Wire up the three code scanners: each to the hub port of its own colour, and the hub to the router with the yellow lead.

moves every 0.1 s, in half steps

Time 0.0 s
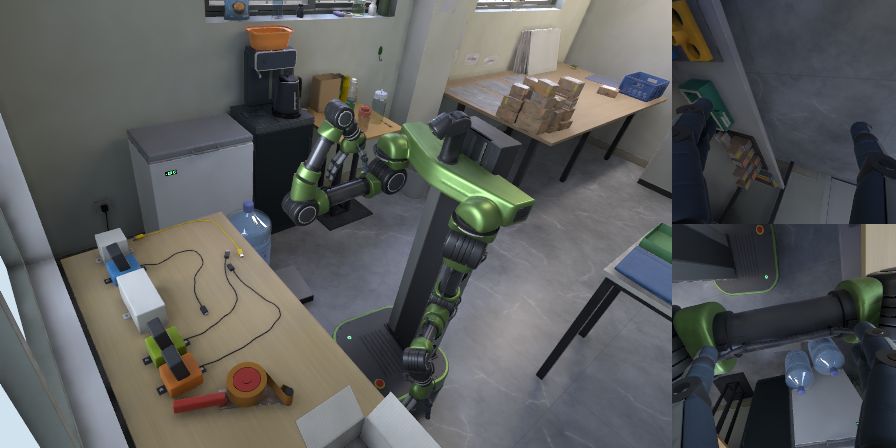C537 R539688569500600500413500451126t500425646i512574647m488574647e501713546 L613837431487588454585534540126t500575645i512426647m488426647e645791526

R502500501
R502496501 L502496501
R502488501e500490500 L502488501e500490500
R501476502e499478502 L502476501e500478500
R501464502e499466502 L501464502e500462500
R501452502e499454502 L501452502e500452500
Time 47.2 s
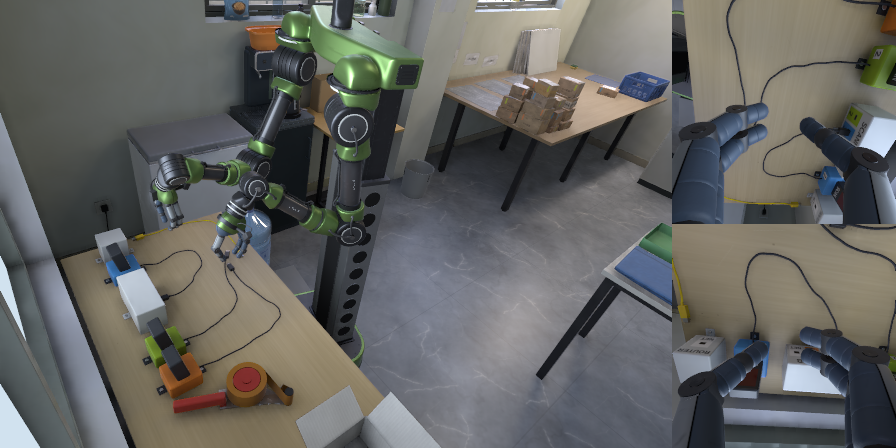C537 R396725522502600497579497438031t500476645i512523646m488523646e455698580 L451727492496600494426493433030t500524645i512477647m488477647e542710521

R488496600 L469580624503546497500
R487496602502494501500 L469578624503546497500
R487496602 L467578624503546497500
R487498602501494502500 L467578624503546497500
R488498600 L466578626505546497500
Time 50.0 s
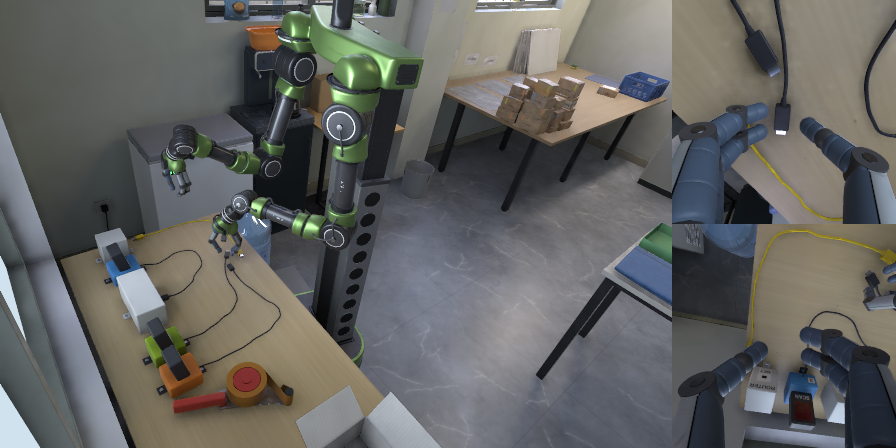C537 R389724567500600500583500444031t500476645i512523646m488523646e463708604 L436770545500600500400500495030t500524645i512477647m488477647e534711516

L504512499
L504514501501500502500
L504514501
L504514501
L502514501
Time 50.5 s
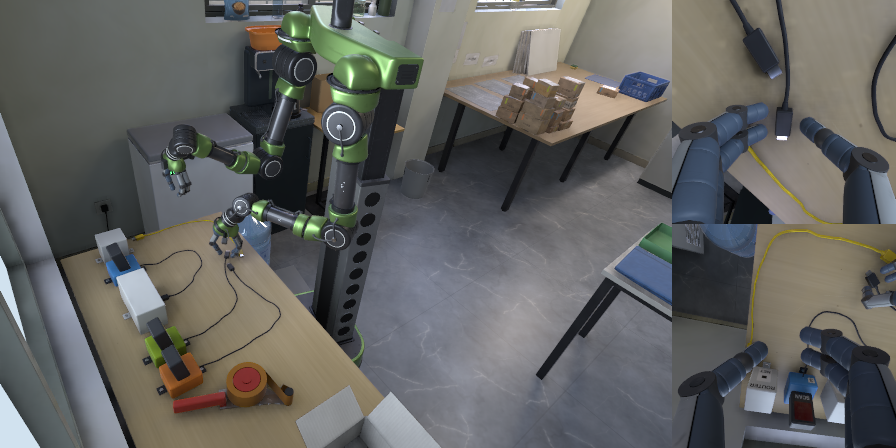C537 R389724567500600500583500444031t500476645i512523646m488523646e463708604 L436773545499600500400499495030t500524645i512477647m488477647e535711516

L502514501
L502514501
L502514501
hold
L502498501
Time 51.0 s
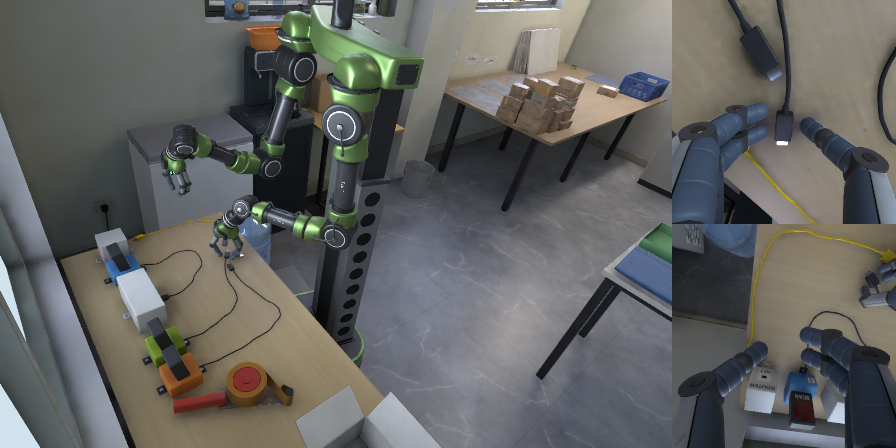C537 R389724567500600500583500444031t500476645i512523646m488523646e463708604 L436775545499600500400499495030t500524645i512477647m488477647e535711516

hold
hold
hold
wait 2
Lt500498500i500503500m500503500
L502500501499498498500t500495500i500505500m500505500
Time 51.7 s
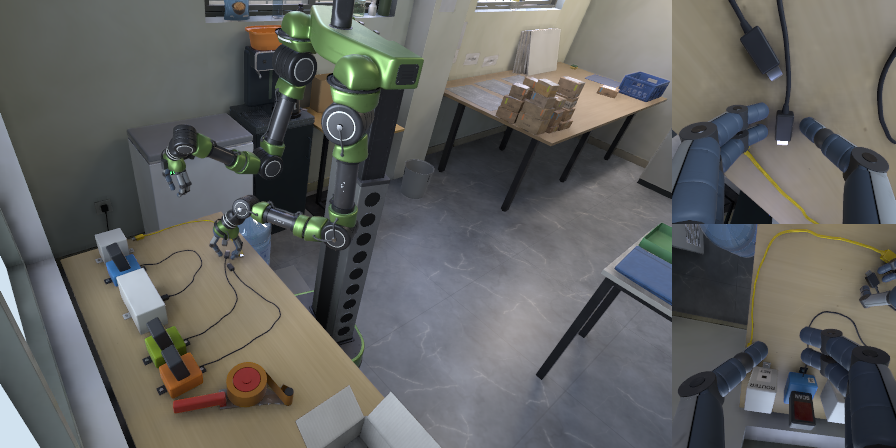C537 R389724567500600500583500444031t500476645i512523646m488523646e463708604 L436775545499600500400499495028t500523645i512478647m488478647e535711516

Li500505500m500505500
Lt500495500i500505500m500505500
L502500501500500500500t500495500i500505500m500505500
L502502501t500495500i500505500m500505500
Lt500495500i500505500m500505500
Lt500499500i500503500m500503500
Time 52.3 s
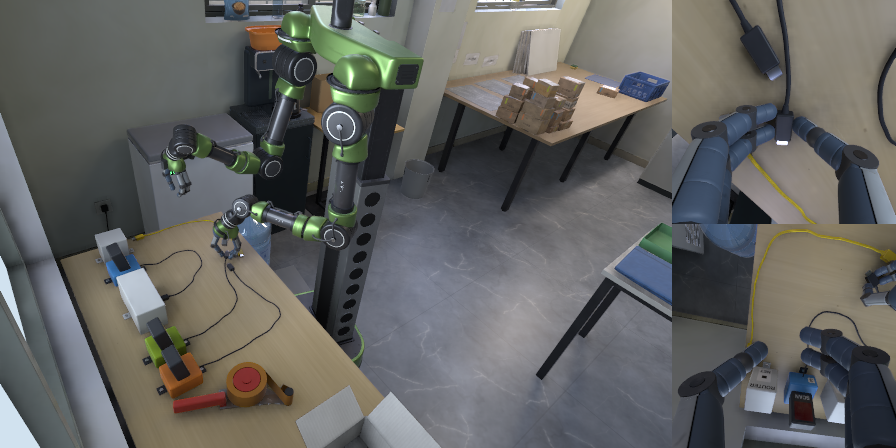C537 R389724567500600500583500444031t500476645i512523646m488523646e463708604 L436775545500600500400500495015t500516646i512485647m488485647e534711516

L502502501t500489495i500509496m500509496
Lt500478489i500517492m500517492
Lt500471483i500523489m500523489
hold
Lt500473485i500523489
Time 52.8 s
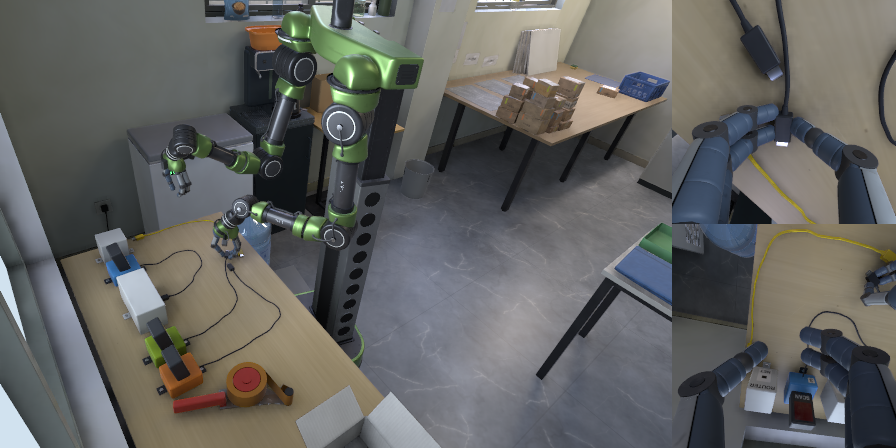C537 R389724567500600500583500444031t500476645i512523646m488523646e463708604 L436775545500600500400500495010t500513644i512486646m488486646e534711516

Lt500474486m500523489
hold
hold
L502480501
L501458498500498500500
L496434484500484500500
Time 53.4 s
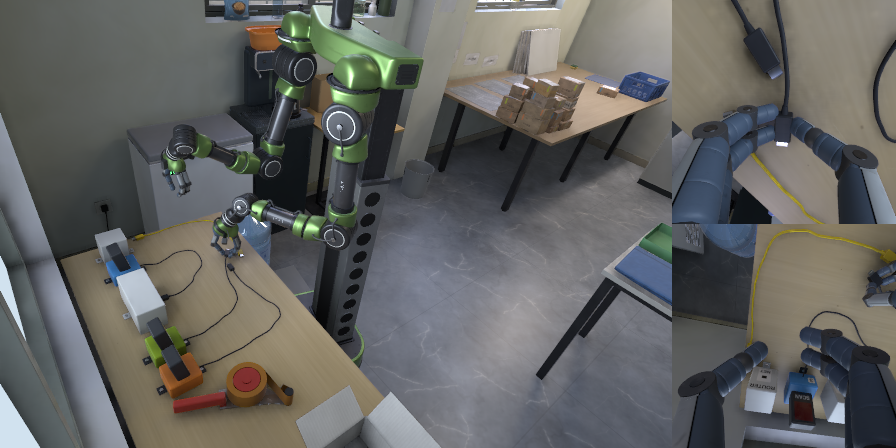C537 R389724567500600500583500444031t500476645i512523646m488523646e463708604 L436772545500600500400500494010t500513644i512486646m488486646e534711516

L492426467502468501500
L485438440501444502500
L479460418501424502500
L474480402502410501500
L472490395502402501500
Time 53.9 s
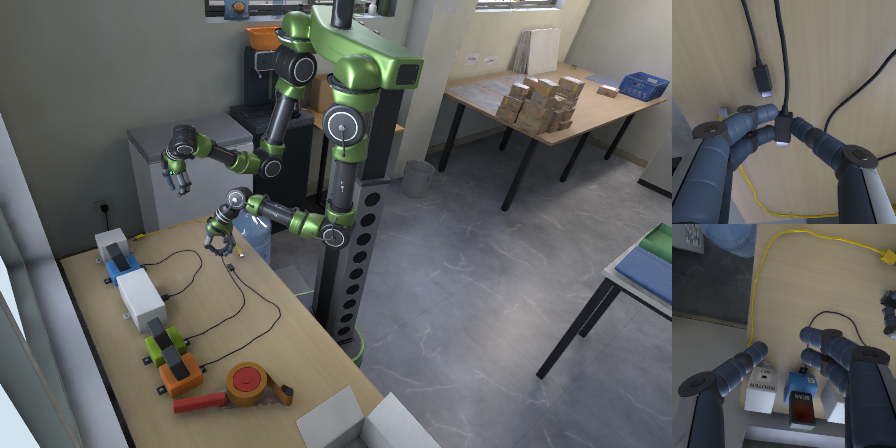C537 R389724567500600500583500444031t500476645i512523646m488523646e463708604 L432763532499600502411500455010t500513644i512486646m488486646e533711517

L471496393502400501500
L471498393502398501500
L471498393502400501500
L471498391502400501500
L473498391504400499500
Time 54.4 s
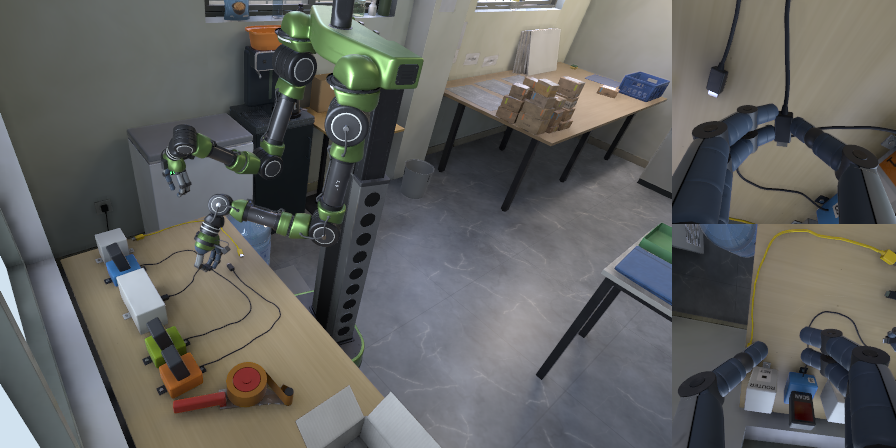C537 R389724567500600500583500444031t500476645i512523646m488523646e463708604 L427763511498600504457502410010t500513644i512486646m488486646e523711519

L471498391504400499500
L473496393505400497500
L471496393505400497500
L471496393505400497500
L471498393505402497500
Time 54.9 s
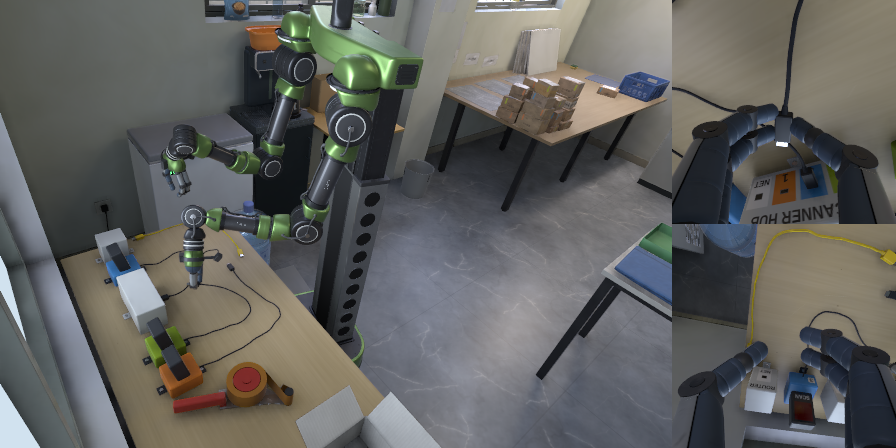C537 R389724567500600500583500444031t500476645i512523646m488523646e463708604 L421763491496600506522507403010t500513644i512486646m488486646e507709516

L468504396503410497500t500475487i500524488
L464508403503424497500
L460516423503448497500
L462520442502470499500
L472516466
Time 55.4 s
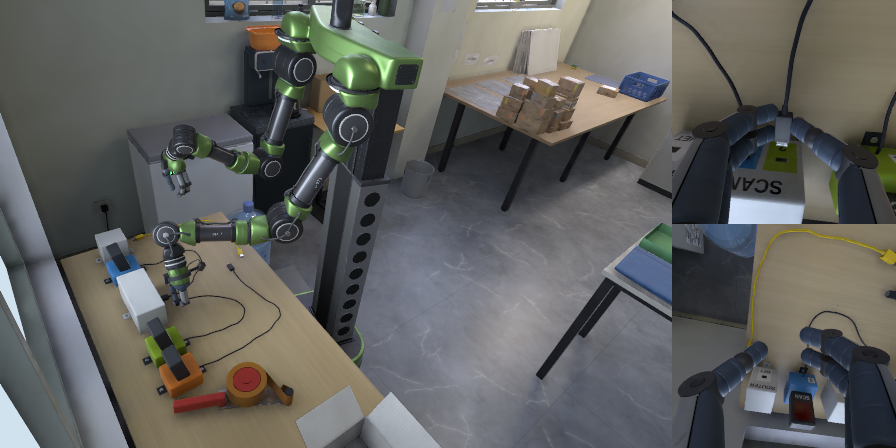C537 R389724567500600500583500444031t500476645i512523646m488523646e463708604 L414765475495600507559508420010t500514644i512486646m488486646e491703509

hold
hold
hold
hold
hold
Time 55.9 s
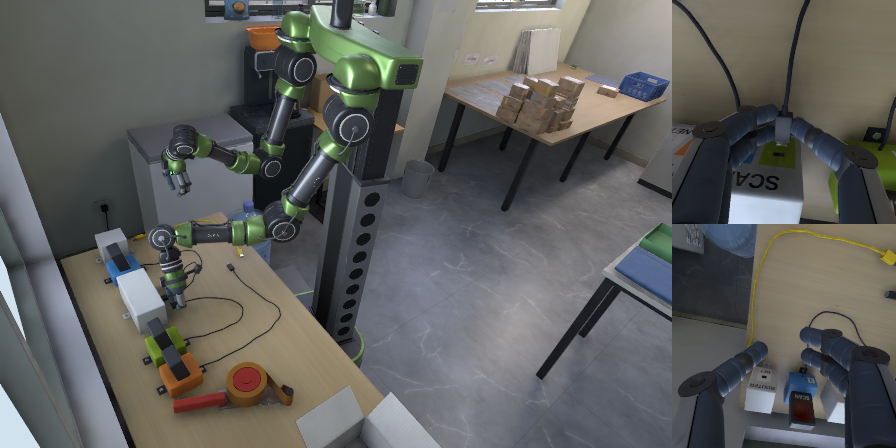C537 R389724567500600500583500444031t500476645i512523646m488523646e463708604 L413766473495600507560508421010t500514644i512486646m488486646e488702507

L492500498499500498500
L485500496
L483500493
L485498494
L489498493
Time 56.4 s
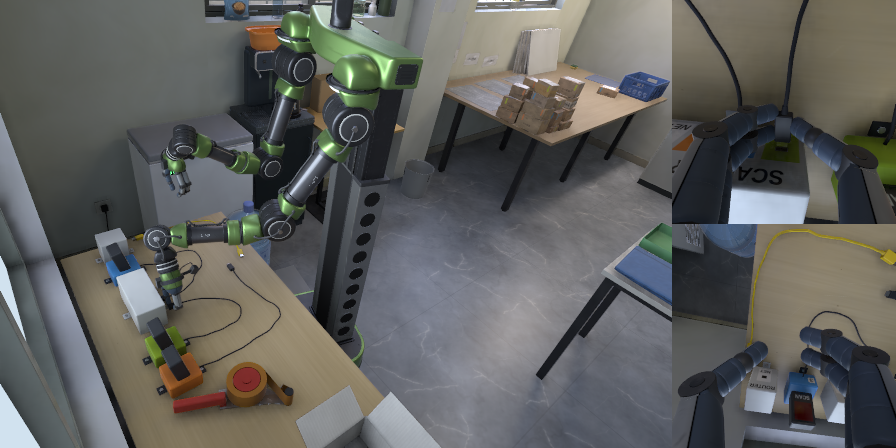C537 R389724567500600500583500444031t500476645i512523646m488523646e463708604 L410766472496600506560507421010t500514644i512486646m488486646e485700506

L491498494
L493498494
L495498495
L497498497
hold
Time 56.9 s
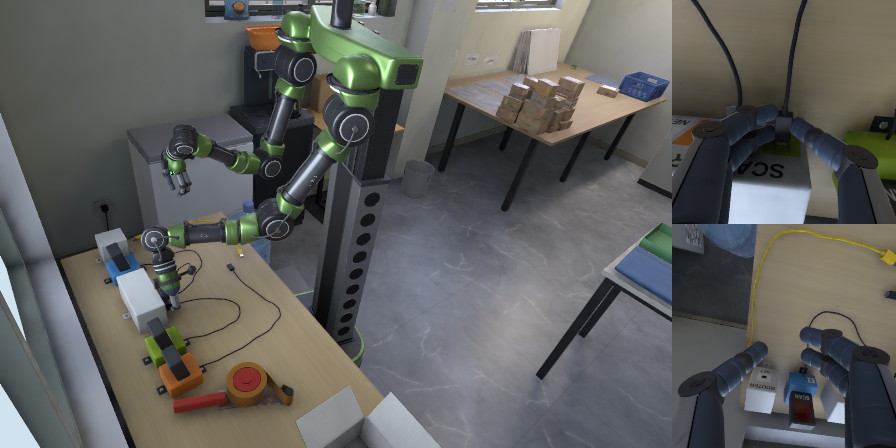C537 R389724567500600500583500444031t500476645i512523646m488523646e463708604 L409766471496600506560507421010t500514644i512486646m488486646e483699506

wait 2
L497498497
L493498494t500476488m500524488
L490498491
L488498491
L486498490
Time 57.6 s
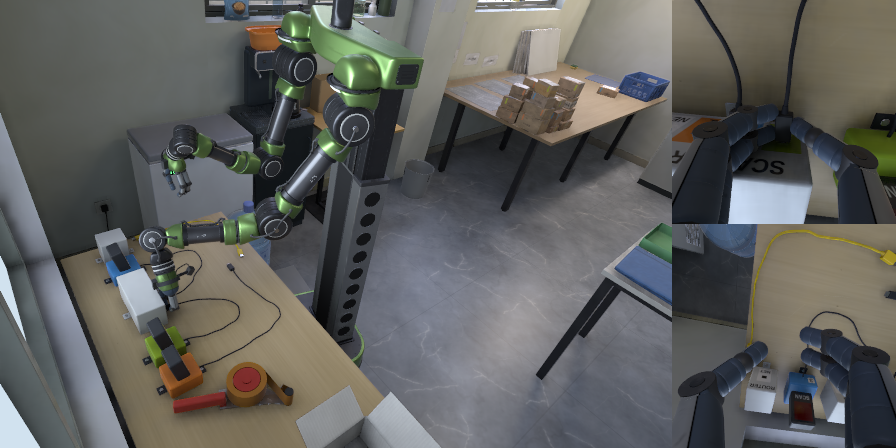C537 R389724567500600500583500444031t500476645i512523646m488523646e463708604 L408766470497600506560507421010t500514644i512486646m488487646e482698505

L487498488
hold
hold
hold
hold
L497498497
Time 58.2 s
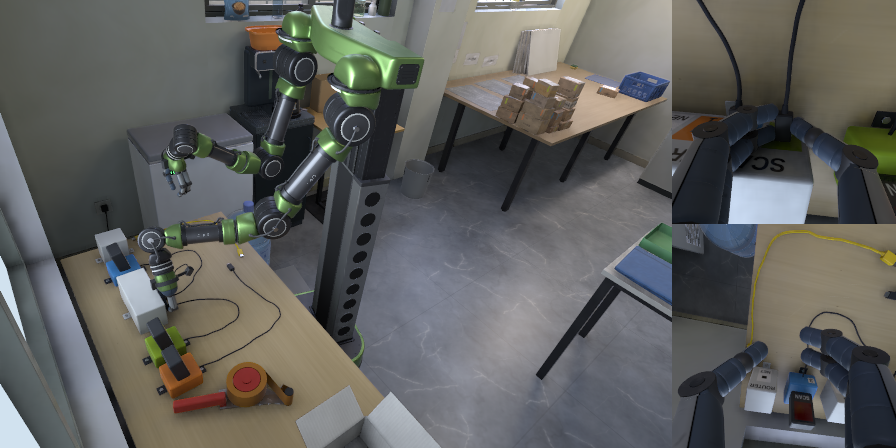C537 R389724567500600500583500444031t500476645i512523646m488523646e463708604 L408766470497600507560507420010t500514644i512486646m488487646e481697505

L502498501
L504498501t500473485i500523489m500522489
L504498501
hold
L503498503
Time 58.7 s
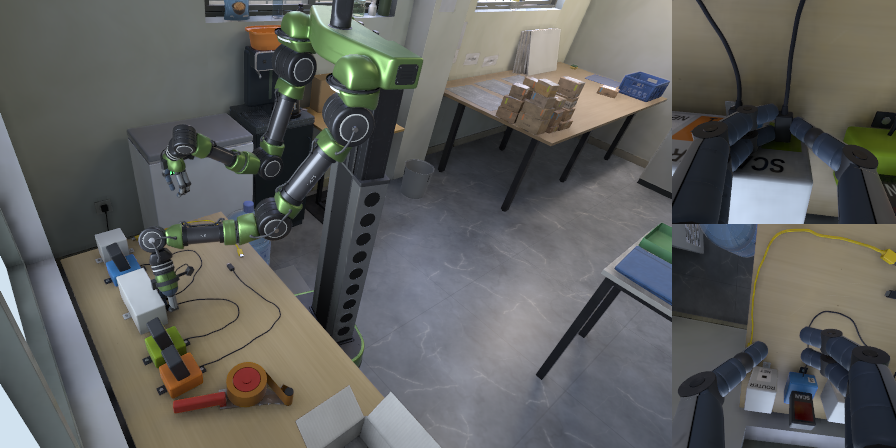C537 R388724567500600500583500444031t500476645i512523646m488523646e463708604 L408766470496600506560507421010t500514644i512486646m488486646e482698505

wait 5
L503498503
hold
hold
Lt500486494i500512496m500512496
Lt500499500i500501500m500501500
Lt500501500i500499500m500499500
Lt500502500i500497500m500497500
Lt500503499i500497499m500497499
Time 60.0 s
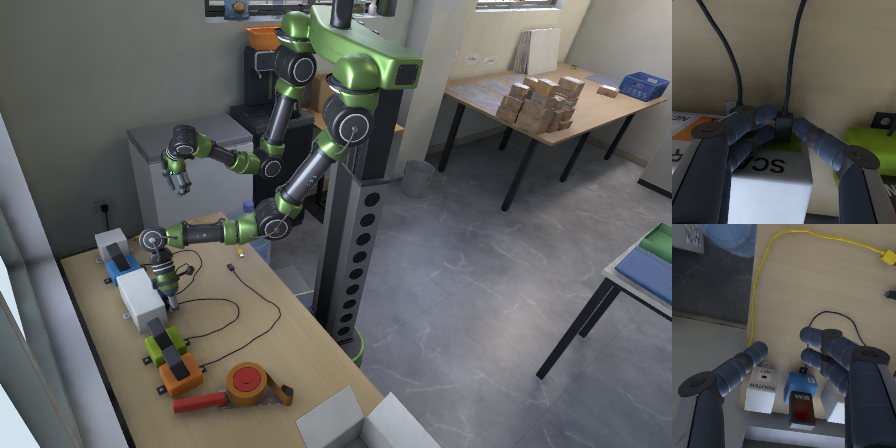C537 R389724567500600500583500444031t500476645i512523646m488523646e463708604 L408766471496600506560507421015t500516645i512484647m488484647e482698505

Lt500507500i500493500m500493500
Lt500508501
Lt500505501
hold
hold
L501496502498500499500m500499500
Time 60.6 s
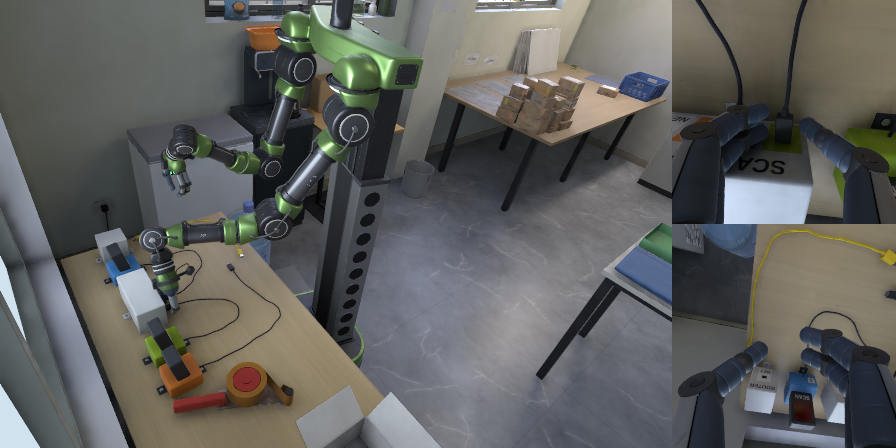C537 R389724567500600500583500444031t500476645i512523646m488523646e463708604 L408766471496600506560507421029t500524645i512477647m488478647e482698505

L499490504495500497500
L498488506493500496500
hold
hold
hold
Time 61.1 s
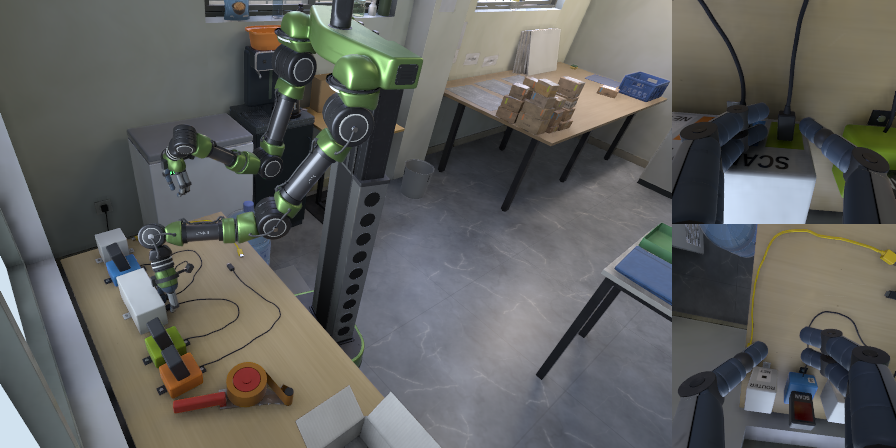C537 R389724567500600500583500444031t500476645i512523646m488523646e463708604 L408765471498600503561504420029t500524645i512477647m488477647e481698506

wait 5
L502498499
hold
hold
L509480506
L515462514
